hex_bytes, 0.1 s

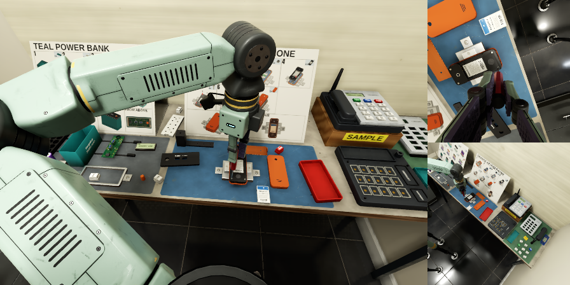R 51 376 337, 0 100 1, -46 1 -89, 12. Base. Head 4 45. Camera 1320, 0 71 70, 100 0 0

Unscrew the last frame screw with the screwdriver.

8018007F2800800800FFD800800800800800
